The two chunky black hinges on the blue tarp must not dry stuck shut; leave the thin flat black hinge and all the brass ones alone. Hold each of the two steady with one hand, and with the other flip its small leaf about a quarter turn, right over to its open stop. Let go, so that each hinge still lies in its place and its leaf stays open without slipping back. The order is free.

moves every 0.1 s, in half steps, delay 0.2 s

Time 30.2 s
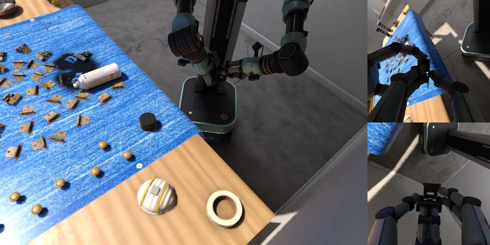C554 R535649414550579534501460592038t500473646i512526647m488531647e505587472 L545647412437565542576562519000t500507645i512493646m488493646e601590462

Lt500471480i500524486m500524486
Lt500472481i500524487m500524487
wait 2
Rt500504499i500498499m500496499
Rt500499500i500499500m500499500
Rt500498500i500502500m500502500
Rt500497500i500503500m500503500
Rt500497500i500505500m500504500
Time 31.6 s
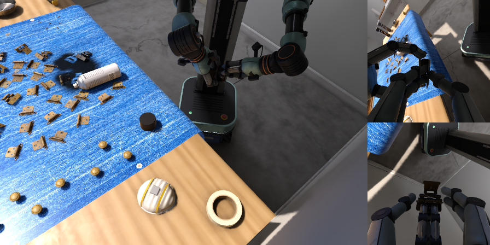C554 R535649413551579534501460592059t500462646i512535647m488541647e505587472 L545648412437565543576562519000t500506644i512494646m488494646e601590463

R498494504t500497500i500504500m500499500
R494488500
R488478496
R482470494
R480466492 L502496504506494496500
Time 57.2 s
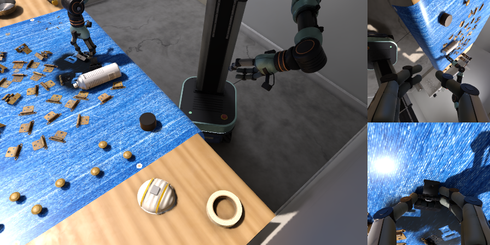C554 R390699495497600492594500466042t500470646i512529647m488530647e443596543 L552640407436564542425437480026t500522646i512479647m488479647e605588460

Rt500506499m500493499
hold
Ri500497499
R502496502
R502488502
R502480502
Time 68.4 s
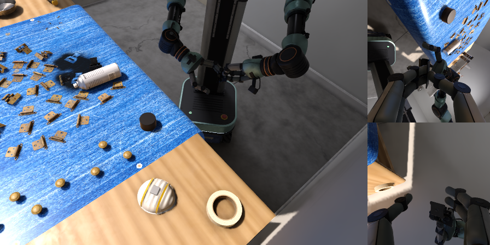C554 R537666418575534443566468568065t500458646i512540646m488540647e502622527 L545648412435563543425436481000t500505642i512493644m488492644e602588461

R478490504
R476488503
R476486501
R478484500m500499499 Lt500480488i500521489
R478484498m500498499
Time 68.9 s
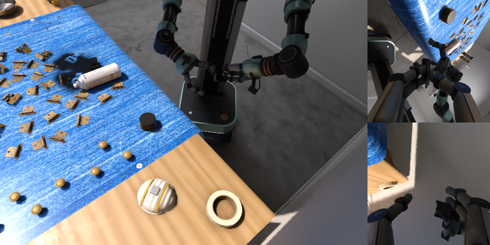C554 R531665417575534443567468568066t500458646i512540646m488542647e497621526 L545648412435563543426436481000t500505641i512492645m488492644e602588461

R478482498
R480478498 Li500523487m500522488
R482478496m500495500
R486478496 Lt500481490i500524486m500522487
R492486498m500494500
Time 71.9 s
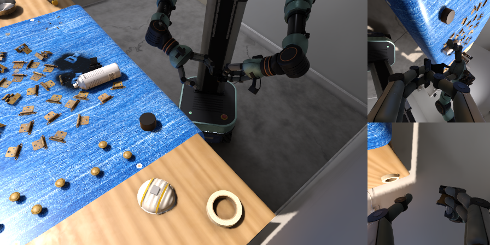C554 R526653411575535443566468568065t500458646i512540646m488540646e494621523 L545647411435562543426436481000t500504642i512492645m488492645e602588461

R508524522500498498500t500496500i500505500m500507500
R509526534500490498500m500508500
R511514532498480498500t500496500m500508500
R514498520496472498500m500503500
R518482506496466498500m500499500
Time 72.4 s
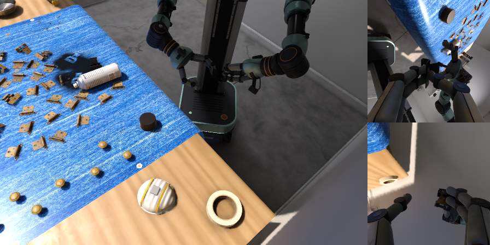C554 R527657415577534445564468570071t500456646i512544647m488544646e494621525 L545648412435562543426436481000t500505642i512493645m488492645e602588461

R522476498496464498500
R526476493496462500500m500498500
R526480491496462500500
R526480487494462498500
R524484487496466498500
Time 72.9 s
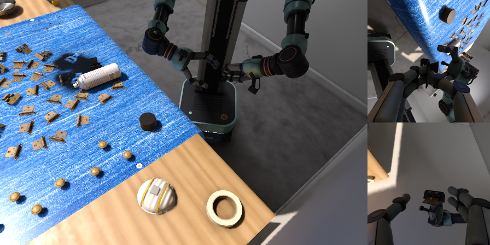C554 R532654417590530469540470587074t500454646i512545646m488546646e492617512 L545648412435562543426436481000t500505642i512493645m488492645e602588461

R522486488496470498500
R522488490496474500500
R522492494498482500500
R524496499498488500500
R520498502
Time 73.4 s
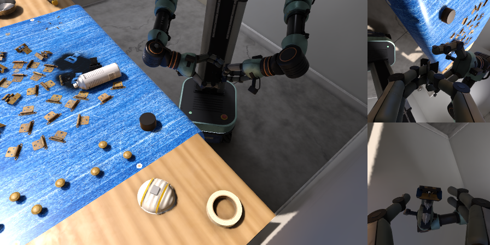C554 R539650414596528496512473596074t500454646i512545646m488546646e494606491 L545648412435562543426436481000t500505642i512493645m488492645e602588461

R510498502
hold
hold
hold
hold
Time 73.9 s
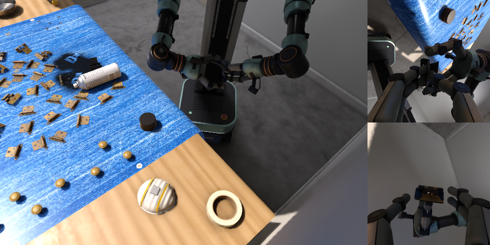C554 R542650413596528501507474596074t500454646i512545646m488546646e495603486 L545648412435562543426436481000t500505642i512493645m488492645e602589461

R500498504500498500500t500505500i500495500m500495500
R500498506500496500500t500509500i500491500m500491500
Rt500511500i500488500m500488500
Rt500512500i500488500m500488500
Rt500503500i500497500m500497500 Lt500481489m500522487
Rt500504499i500499500m500498500
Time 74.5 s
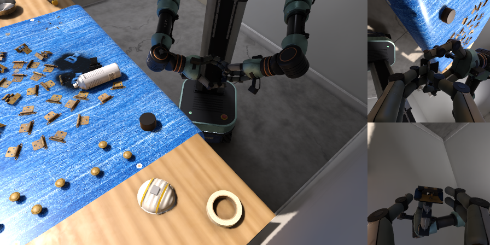C554 R542650413596528502505474596056t500463646i512536647m488536647e495601485 L545648412435562543426436481000t500505642i512493645m488492644e602588461

hold
Rt500507498i500496499m500495499
Rt500507499
hold
hold
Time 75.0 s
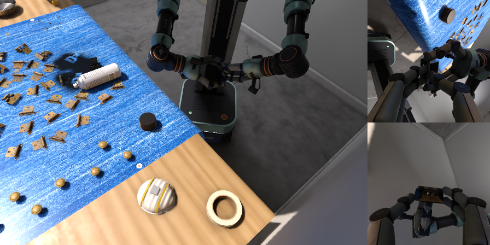C554 R542650413596528502505474596053t500464645i512534647m488535647e495601485 L545648412435562543426436481000t500505642i512493645m488492644e602589461

hold
hold
R500494504
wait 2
L502498504
hold
Lt500486493i500517491m500517491
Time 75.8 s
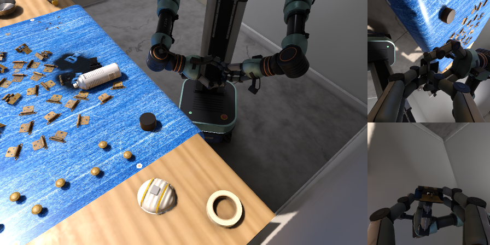C554 R542650413596528502505474596052t500464645i512533646m488534646e495602485 L545648412435562543426436481000t500505642i512493645m488492644e602589461

Lt500495498i500506497m500506497
Lt500501500i500499500m500499500
Lm500499500
hold
hold
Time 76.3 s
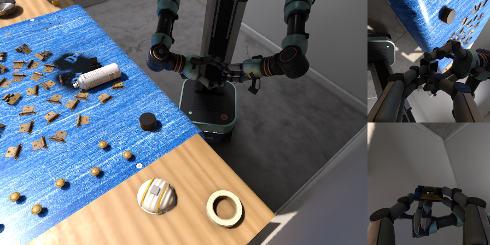C554 R542650413596528502505474596052t500464646i512533646m488534646e495602485 L545648412435562543426436481000t500507643i512491645m488491645e602588461

L512486498t500503500i500497500m500497500
L524474491t500512501i500488501m500489501
R498498506 L532464485t500516502i500488501m500487501
R494498508t500504499i500497500m500494499 L534458483i500491501m500492501
R492498510t500504500i500496500m500496500 L536456483500500498500t500505501
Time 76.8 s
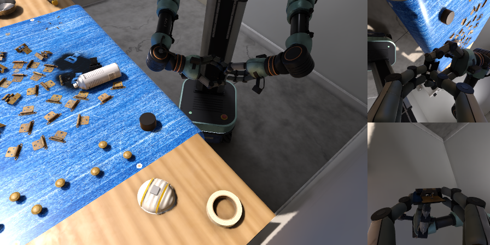C554 R542650414596528502505474596044t500470645i512531646m488531646e495602485 L549644409435563543426436481017t500517644i512483646m488482646e604587460

R492498510t500499501i500499501m500499501 L534458485t500505501i500495501m500496501
R494498508m500501501 L526468491t500512500i500487500m500487500
L512482496t500520500i500479500m500480500
Lt500525500i500474500m500474500
Lt500521500i500478500m500478500
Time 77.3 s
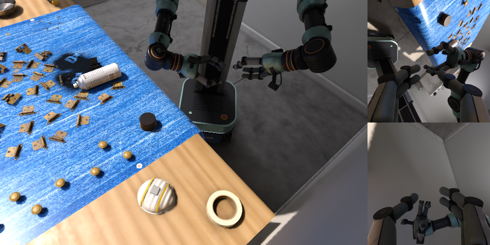C554 R540650415596528502505474596042t500470645i512529647m488529646e494603486 L556636405436563543425437481040t500530645i512473647m488472647e607585458

hold
L502496504
E507500
E526500
E556500
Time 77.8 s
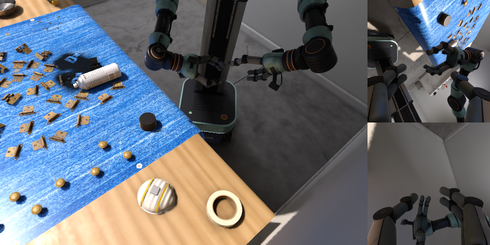C554 R540650415596528502505474596042t500470646i512529647m488529646e494603486 L556636405436563543425437481089t500554645i512448647m488447647e607584457

E589501
E619501
E641501
E655501
E657501
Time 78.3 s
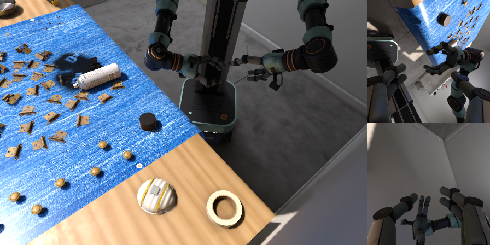C554 R540650415596528502505474596042t500470646i512529647m488529646e494603486 L556636405436563543425437481090t500554645i512447647m488447647e607584457

L501498506 E649501
E631501
E602501
E567501
hold
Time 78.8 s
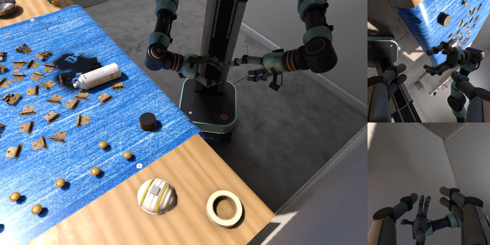C554 R540650415596528502505474596042t500470646i512529647m488529646e494603486 L556636405436563543425437481090t500554645i512447647m488447647e607584457

hold
hold
hold
hold
hold
L505496503
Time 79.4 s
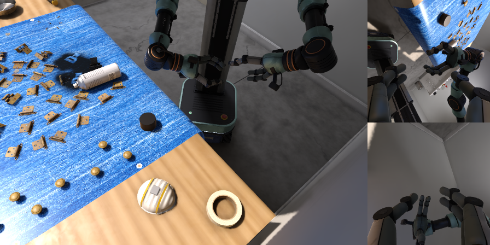C554 R540650415596528502505474596042t500470646i512529647m488529646e494603486 L556636405436563543425437481090t500554645i512447647m488447647e607584457

L522498497496496499500
L543502489489492498500
L567506480485486497500
L584508472483484497500
L592510470481484498500
L590510471481484498500
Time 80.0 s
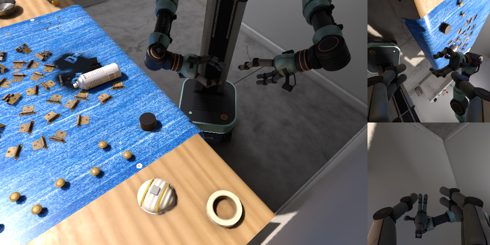C554 R540650415596528502505474596042t500470646i512529647m488529646e494603486 L569637400434568532425436480090t500554645i512447647m488447647e615591461

L572506475485486497500
L554504483489488498500
L527502492493494497500
L508500500
L498496502498500500500
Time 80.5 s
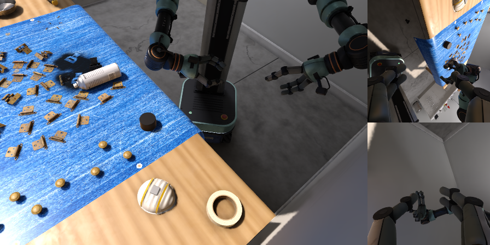C554 R540650415596528502505474596042t500470646i512529647m488529646e494603486 L585640393432572516427435480090t500554645i512447647m488447647e625595464

hold
hold
hold
hold
L498498500
L496498501
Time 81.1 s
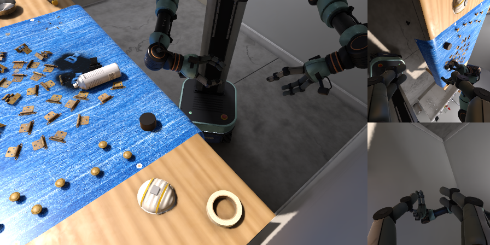C554 R540650415596528502505474596042t500470646i512529647m488529646e494603486 L586640393432572515426435480090t500554645i512447647m488447647e626595464

hold
hold
hold
hold
R500496502500502500500
R504494497502506498500
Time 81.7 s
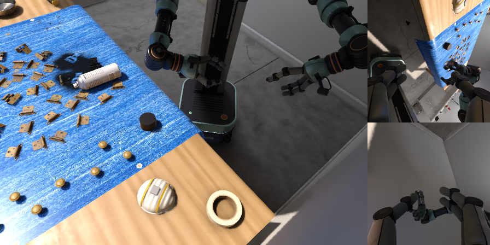C554 R540650415596528502505474596042t500470646i512529647m488529646e494603486 L585640393432572515426435480090t500554645i512447647m488447647e625595464

R507494492501510496500
R509492486501514494500
R508488482502518491500
R510486478504522489500
R509482474505526487500
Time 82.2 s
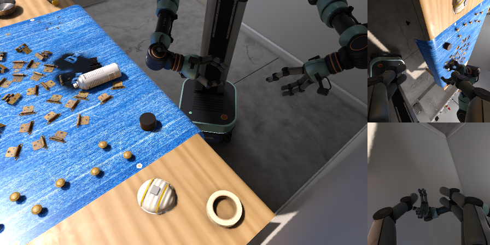C554 R541649412597525496511473596042t500470646i512529647m488529646e495604488 L585640393432572515426435480090t500554645i512447647m488447647e625595464

R506478470507530484500
R504474469510534480500
R501470467512536477500
R495466466513538473500
R487462466515542466500
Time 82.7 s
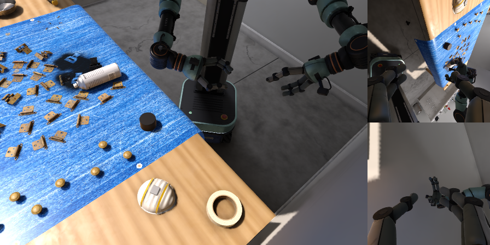C554 R543644403595511470532463587042t500470646i512529647m488529646e497610495 L585640393432572515426435480090t500554645i512447647m488447647e625595464

R477460468518544461500
R468458472522544457500
R458458476522544450500
R447460482523544446500
R437464491526544439500
